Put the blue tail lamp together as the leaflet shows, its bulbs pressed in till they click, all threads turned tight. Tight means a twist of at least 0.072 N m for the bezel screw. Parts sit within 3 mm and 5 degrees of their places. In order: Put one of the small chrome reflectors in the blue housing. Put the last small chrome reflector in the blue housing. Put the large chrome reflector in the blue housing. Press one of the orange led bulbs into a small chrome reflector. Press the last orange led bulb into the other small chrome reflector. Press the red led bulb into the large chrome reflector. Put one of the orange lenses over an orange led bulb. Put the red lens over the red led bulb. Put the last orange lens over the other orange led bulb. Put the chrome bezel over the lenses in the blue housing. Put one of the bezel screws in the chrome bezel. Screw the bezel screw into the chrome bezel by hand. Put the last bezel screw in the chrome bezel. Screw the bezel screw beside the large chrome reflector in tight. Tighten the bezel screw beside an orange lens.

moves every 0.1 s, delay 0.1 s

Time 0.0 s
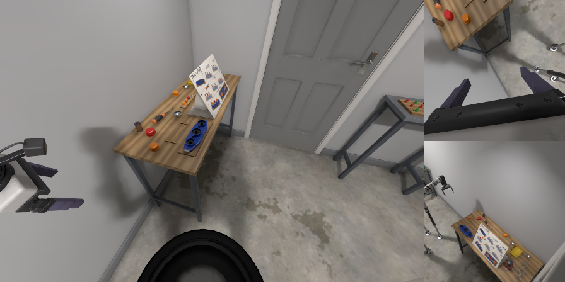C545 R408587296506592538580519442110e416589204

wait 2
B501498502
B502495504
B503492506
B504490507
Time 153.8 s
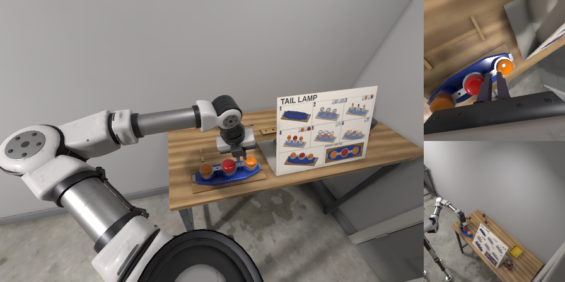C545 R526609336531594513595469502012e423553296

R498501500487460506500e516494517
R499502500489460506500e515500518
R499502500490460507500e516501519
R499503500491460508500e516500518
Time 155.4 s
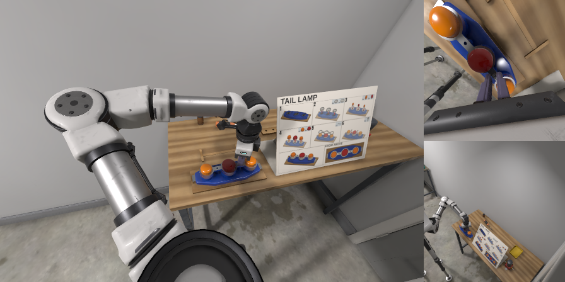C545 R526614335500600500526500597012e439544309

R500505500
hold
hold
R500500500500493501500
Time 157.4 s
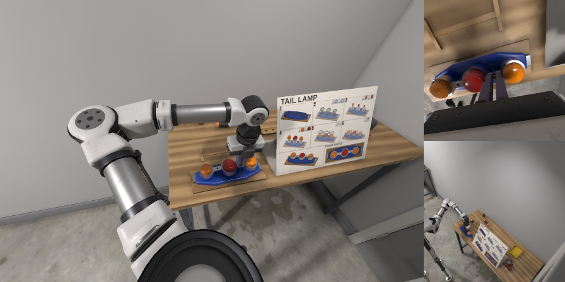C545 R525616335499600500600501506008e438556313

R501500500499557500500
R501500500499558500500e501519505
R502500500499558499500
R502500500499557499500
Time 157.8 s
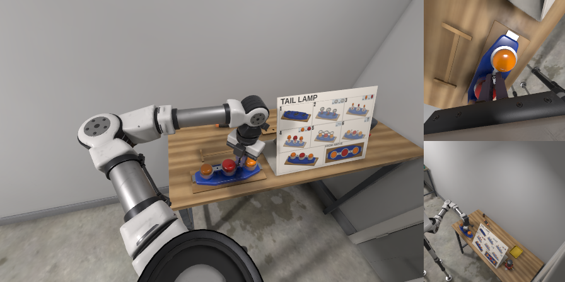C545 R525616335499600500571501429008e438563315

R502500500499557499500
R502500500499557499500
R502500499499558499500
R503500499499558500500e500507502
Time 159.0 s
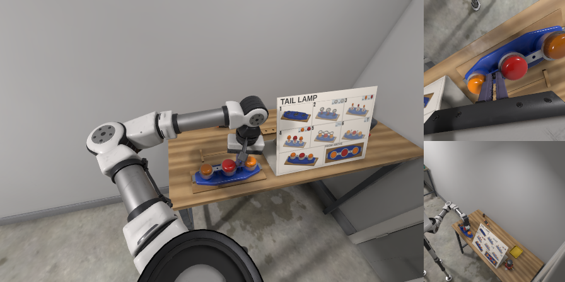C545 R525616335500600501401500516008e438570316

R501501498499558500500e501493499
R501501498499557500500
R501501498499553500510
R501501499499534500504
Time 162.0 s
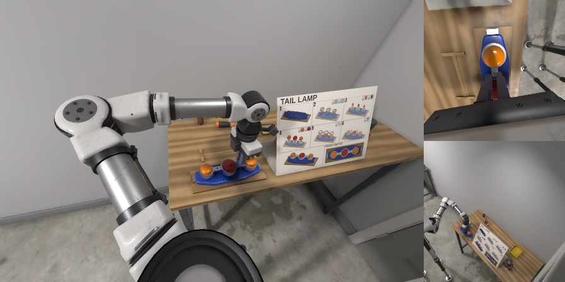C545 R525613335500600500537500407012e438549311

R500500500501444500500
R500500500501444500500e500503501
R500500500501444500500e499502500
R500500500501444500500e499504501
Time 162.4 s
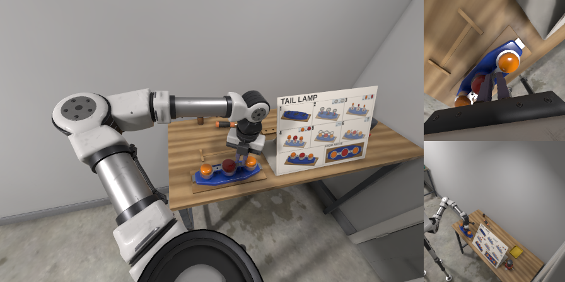C545 R525613335500600500597500474012e439549311

R500500500501444500500e499501500
R500500500500445500500e500499500
R500500500500445500500e500502501
R500500500501446500500
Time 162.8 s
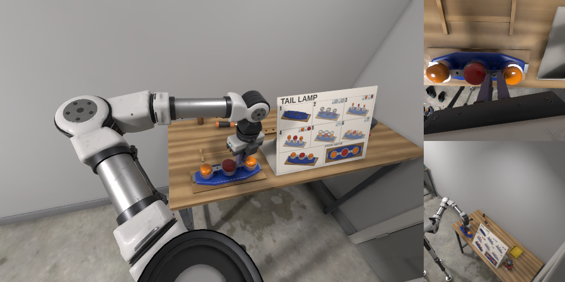C545 R525613335500600500585500553012e439549311

R500501500501459500500
R500502500500473500500e501494498
R500506500500480500500
R500508500500481500500
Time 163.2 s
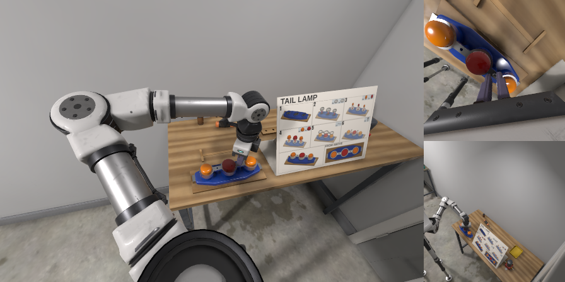C545 R525613335500600500539500592012e439547310

R500506499500481500500
R500504499500483500488
R500502500500490500500
R500501500500496500500
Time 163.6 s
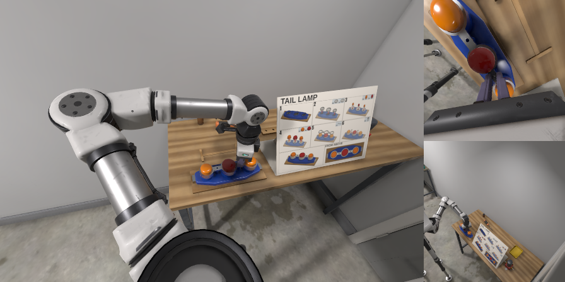C545 R525616335500600500512500599012e440545310

R500500500
hold
hold
R500500500500504500500
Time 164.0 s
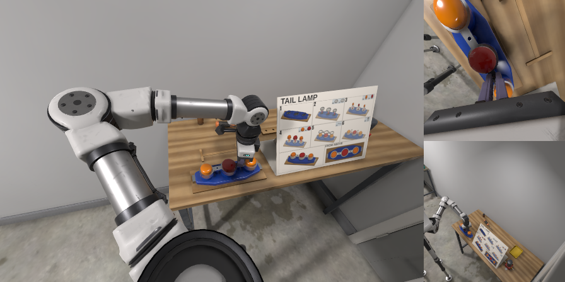C545 R525616335500600500509500600008e440545310

R500500500500524500500
R500500500500544500500
R500500500499554500500e496522507
R500500500499556500500
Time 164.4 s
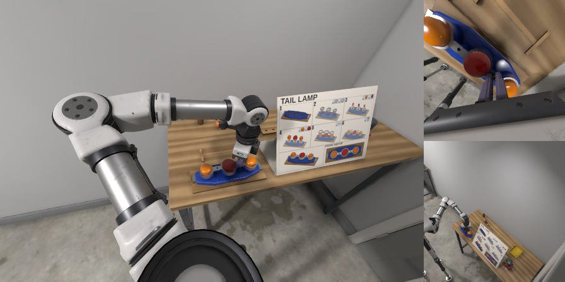C545 R525616335500600500550500587008e439548311

R500500500499557500500
R500500500499557500500
R500500500499556500500
R500500500499556500500e499520505
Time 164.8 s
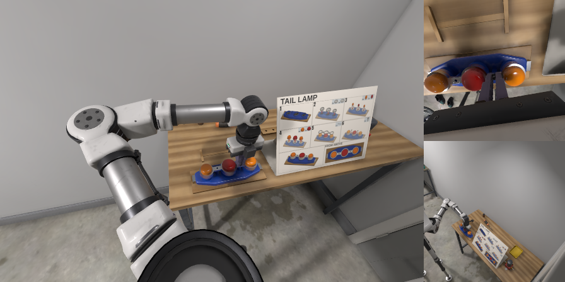C545 R525616335500600500598500521008e438556313

R500500500500557500500
R500500500499557500500
R500500500499556500500
R500500500499556500500
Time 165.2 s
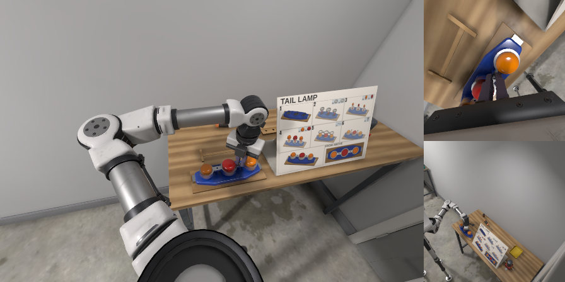C545 R525616335500600500582500442008e438563315

R500500500500557500500
R500500500499557500500e500516503
R500500500499557500500
R500500500499556500500
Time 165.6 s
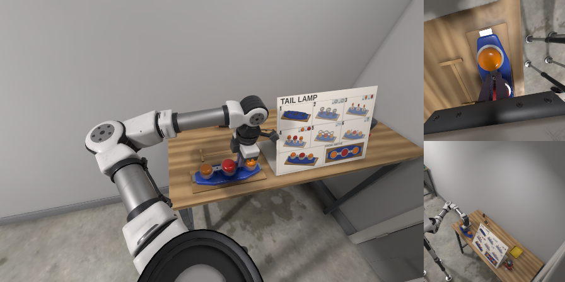C545 R525616335500600500512500401008e438569316

R500500500499556500500e500494499
R500500500499556500500
R500500500499557500500
R500500500499557500500e500505501
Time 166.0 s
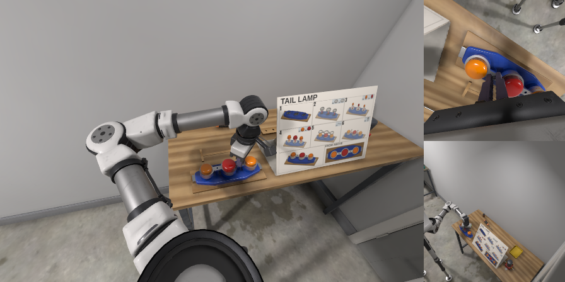C545 R525616335500600500435500424008e438570316

R500500500500557500500e501492499
R500500500500556500500
R500500500500556500500
R500500500499557500500
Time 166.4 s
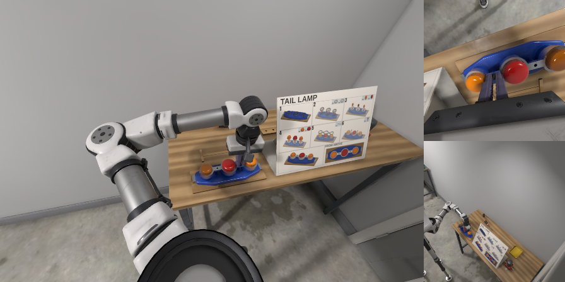C545 R525616335500600500400500497008e438570316

R500500500499557501500e500495500
R501501500500556500500e501490499
R501501500500556500500
R501501500500553500510
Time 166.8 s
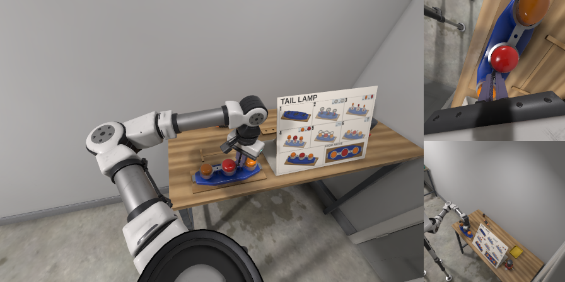C545 R525616335500600500423500564008e438570316

R501501500500534500504
R501501500500513500500
hold
hold
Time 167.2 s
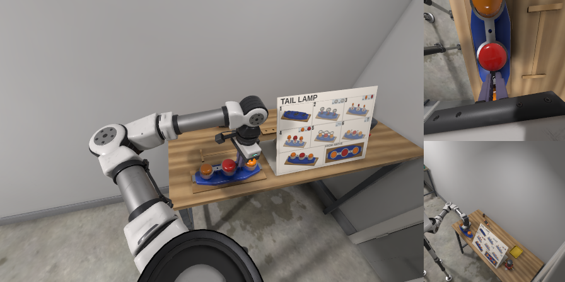C545 R525616335500600500465500594011e438572317

R500500500
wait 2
R500495500500487500500
R500491500500474500500
R500491500500468500500
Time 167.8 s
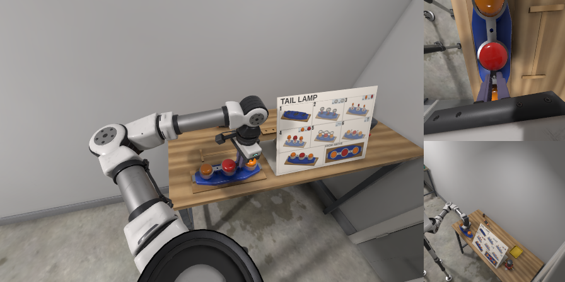C545 R525616335500600500458500591012e438571317

R500494501500466500500
R499496501500458500500
R499499500500450500500
R500500500501445500500
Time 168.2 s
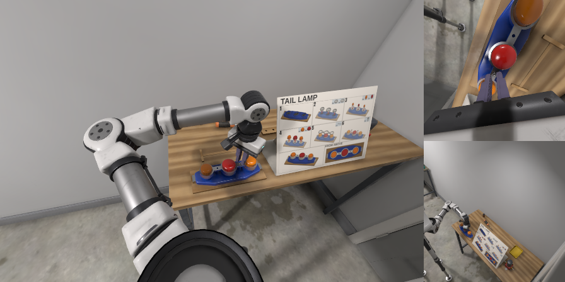C545 R525613335500600500418500557012e438566316

R500500500501444500500
R500500500501444500500
R500500500500444500500
R500500500500444499500
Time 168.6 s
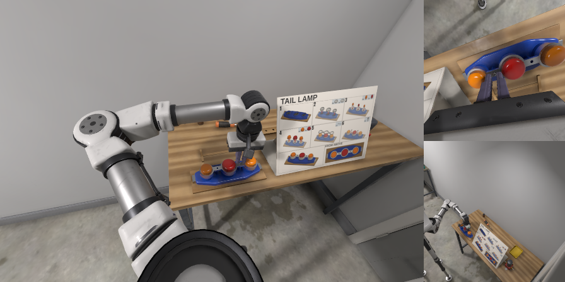C545 R525613335499600500402500480012e438559314

R500500500501444499500
R499500500501445500500
R500500500500445500500
R500500500500444500500e501490497
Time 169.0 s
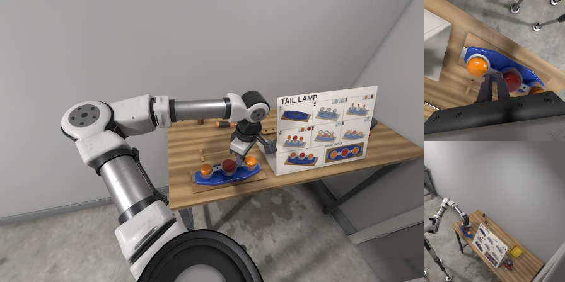C545 R525613335500600500448500415012e438552312

R500499500501444500500e500497499
R500500500501444500500e500498499
R500500500501444500500e500503501
R500500500500444500500
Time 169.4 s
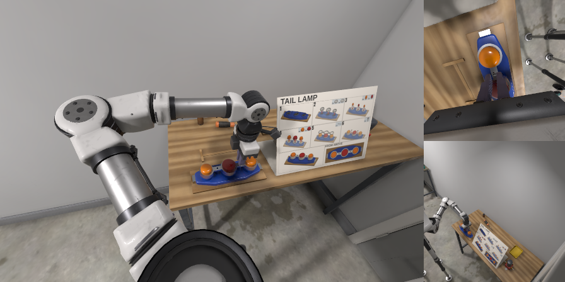C545 R525613335500600500527500404012e439549311

R500500500500444499500e499503500
R500500500501444500500e499501500
R500500500501445500500e501497499
R500500500501445500500e501499500
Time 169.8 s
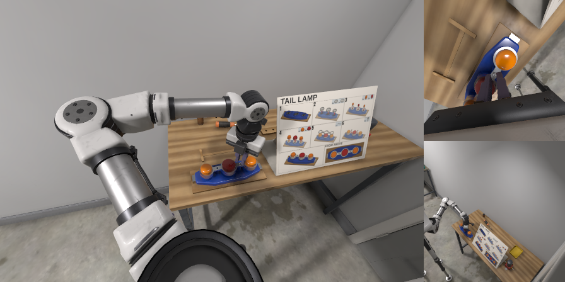C545 R525613335500600500589500455012e438550311

R500500499500444500500e500497499
R500500500500444500500e500503501
R500500500501444500500e500500500
R500500500501444500500e500502501
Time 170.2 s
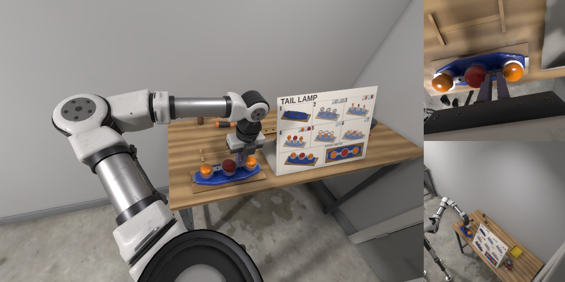C545 R525613335500600500594500534012e438549311

R500500500500446500500e501501501
R500502500500459500500
R500503500500473500500
R500505500500480500500
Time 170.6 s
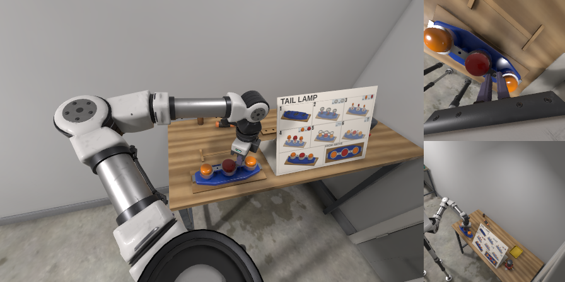C545 R525613335500600500546500589012e439549311

R500507500500481500500
R500507500500482500500e501499500
R500505500500483500488e501499500
R500502500500489500500e500499500
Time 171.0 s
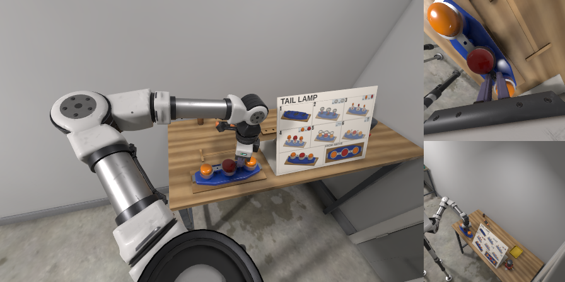C545 R525615335500600500519500598012e439547310

hold
hold
hold
hold
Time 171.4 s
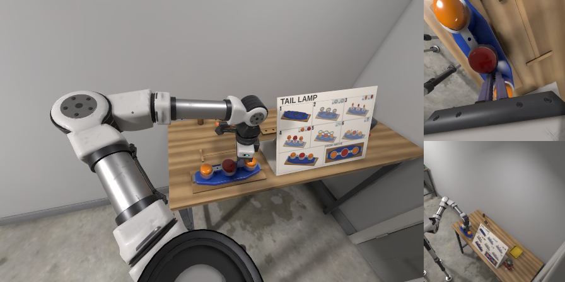C545 R525616335500600500509500600008e439547310

R500501500500504500500
R500501500500523500500
R500501500500544500500
R500501500500555500500
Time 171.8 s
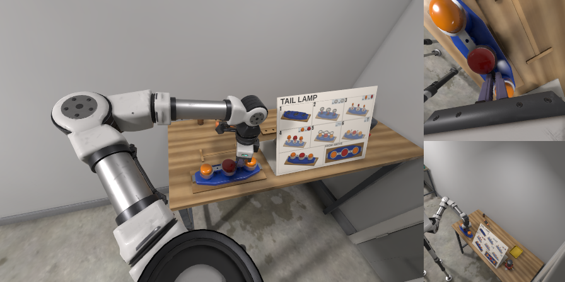C545 R525616335500600500523500597008e439548311

R500501500499557500500e497521506
R500501500499557500500
R500501499499557500500
R500501499500556500500
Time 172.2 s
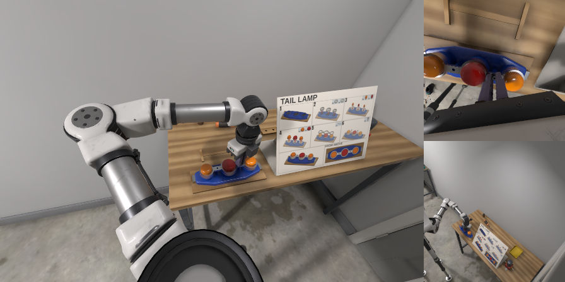C545 R525616335500600500586500550008e438555313

R500501499499556500500e500519505
R500501499499557500500
R500501499499557500500
R500501499499557500500
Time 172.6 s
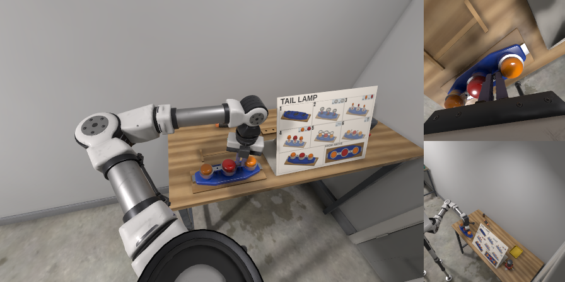C545 R525616335500600500595500470008e438562315

R500501499499557500500
R500501499499556500500e500517503
R500501499499556500500
R500501500499557500500
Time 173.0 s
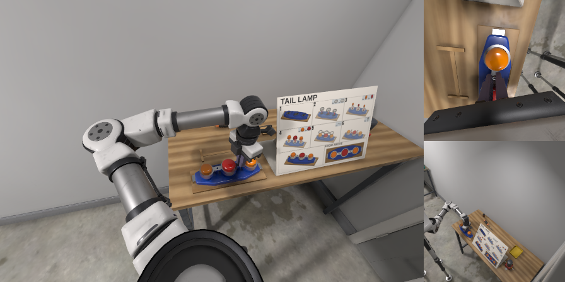C545 R525616335500600500542500409008e438568316

R499501500499557500500e500502500
R499501500499556500500e501493499
R499501500500556501500
R500501500500557501500
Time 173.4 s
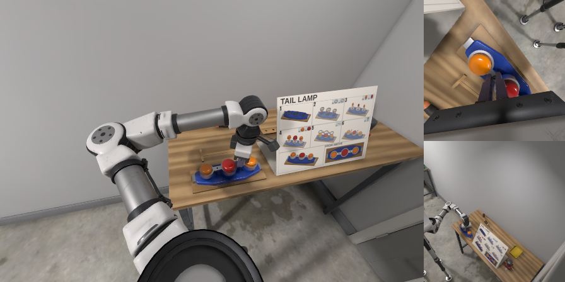C545 R525616335501600500461500408008e438570316

R500501500499557500500e502501501
R500501501499556500500e500494499
R500501501500556500500
R500501501500557500500
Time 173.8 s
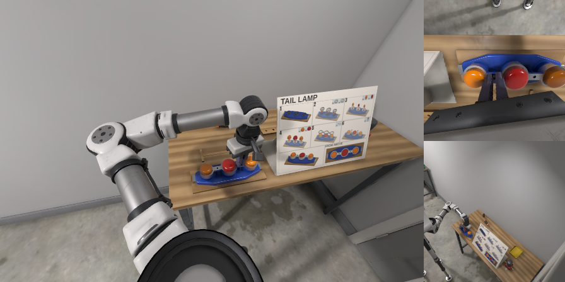C545 R525616335500600500406500467008e438570316

R500501501500557500500e500506501
R500501501500556500500e500494499
R500501501500556500500
R501501501500557500500
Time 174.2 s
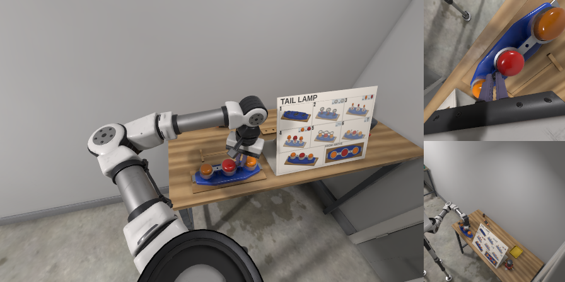C545 R525616335500600500412500547008e438570316

R501501501500553500510
R501501501500533500504
R501501500500513500500
hold
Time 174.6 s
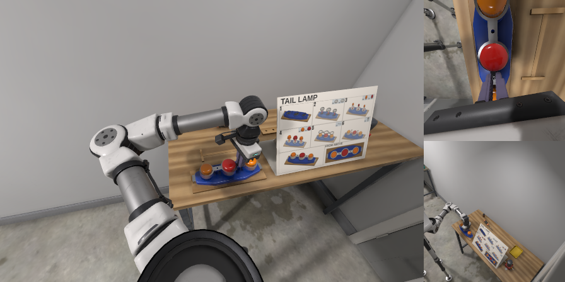C545 R525616335500600500463500593015e438573317

hold
hold
hold
hold
R500496501500486500500
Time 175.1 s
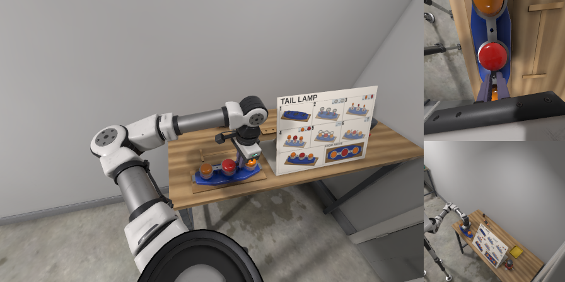C545 R525616335500600500465500594012e438573317

R500491501500473500500
R500491500500468500500
R500493500500467500500
R500496501501459500500
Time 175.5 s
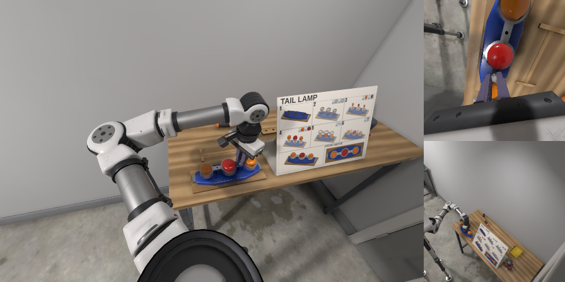C545 R525614335500600500433500575012e438570317

R500499500501450500500
R500500500500445500500
R500500500500444500500
R500500500500444500500
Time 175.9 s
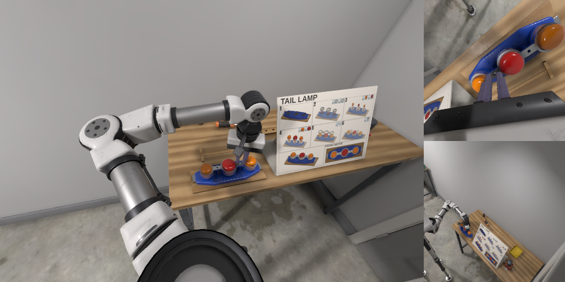C545 R525613335500600500402500521012e438564315

R500500500501444500500
R499500500501444500500
R499500500501444500500
R500500500500444499500
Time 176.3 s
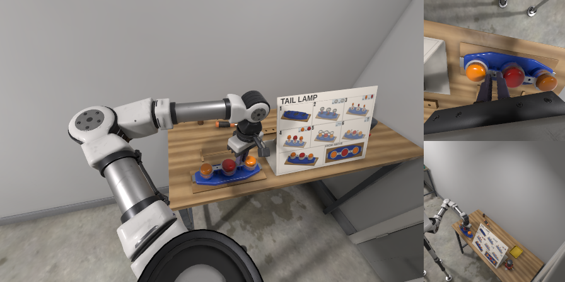C545 R525613335499600500418500442012e438557314

R500500500500444499500e502479493
R500500500500444500500e501482494
R500500500501445500500e501496499
R500500500501445500500
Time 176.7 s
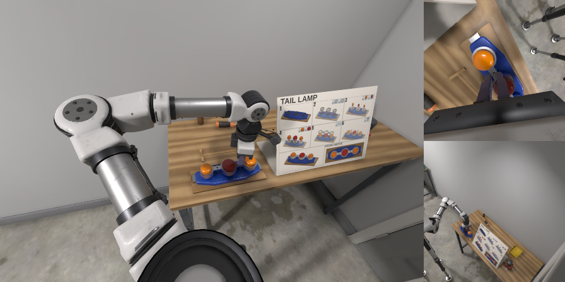C545 R525613335500600500497500400012e439549311

R500500500501444500500e499504501
R500500500500444500500
R500500500500444500500e500497499
R500500500501444500500e500501500
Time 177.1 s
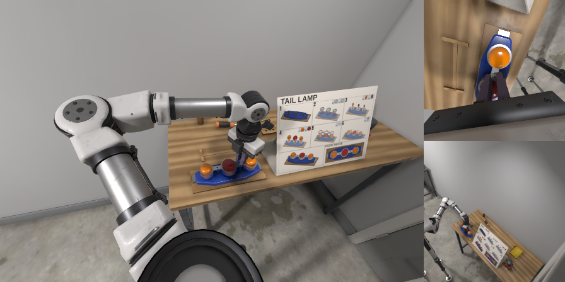C545 R525613335500600500571500430012e439549311

R500500499501444500500
R500500500500444500500e500503501
R500499500500444500500e500502501
R500500500501444500500e500504502
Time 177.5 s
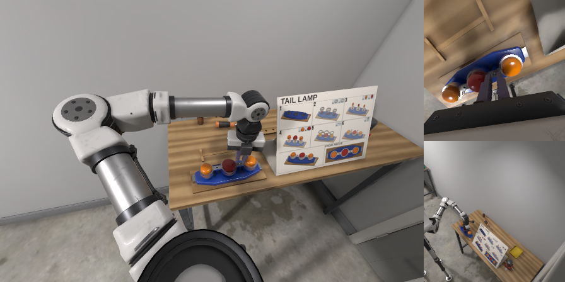C545 R525613335500600500600500504012e439548311

R500500500501444500500e500500500
R500500500500445500500e502498500
R500501500500447500500e500503501
R500502500500459500500
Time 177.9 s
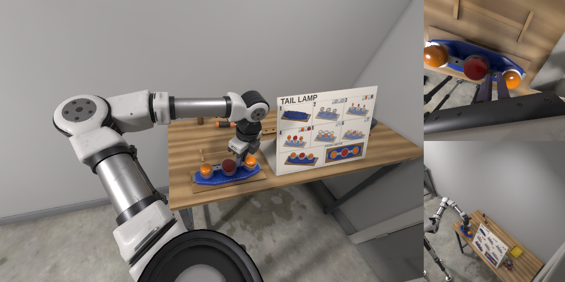C545 R525613335500600500565500576012e438549311

R500503500500473500500e500500500
R500505500500480500500
R500508500500481500500
R500507500500481500500
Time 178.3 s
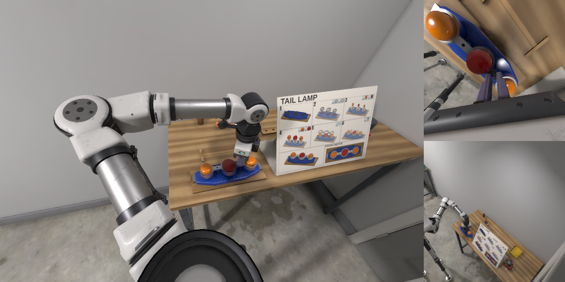C545 R525615335500600500529500596012e438549311

R500505500501483500488
R500502500501490501500
R500500500500496500500
hold
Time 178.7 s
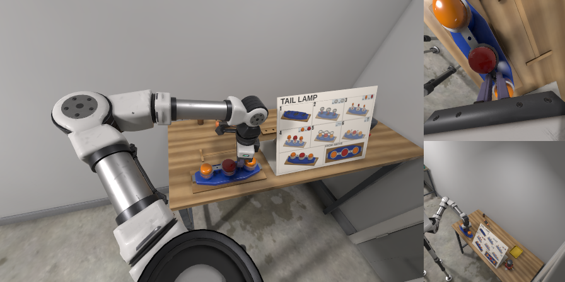C545 R525616335500600500510500600008e439547311

R500500500500504500500
R500500500500524500500
R500500500499544500500e496518505
R500500500499554500500
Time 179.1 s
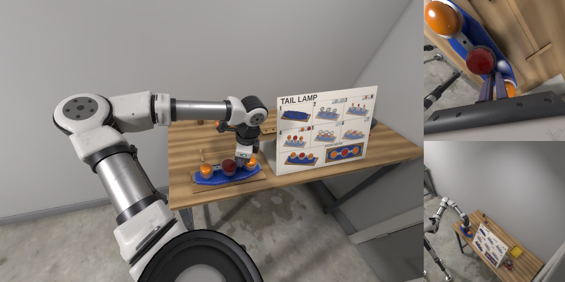C545 R525616335500600500532500595008e439548311

R500500500499556500500
R500500500500557500500
R501501500500557500500
R501501500499557500500e499518505
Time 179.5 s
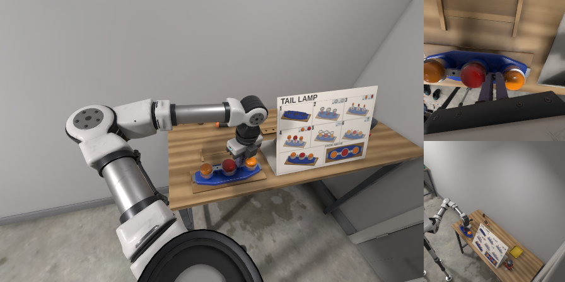C545 R525616335500600500591500541008e438556313

R500501499499557500500
R500501499499556500500
R500501499499556500500e500518504
R500501499499557500500
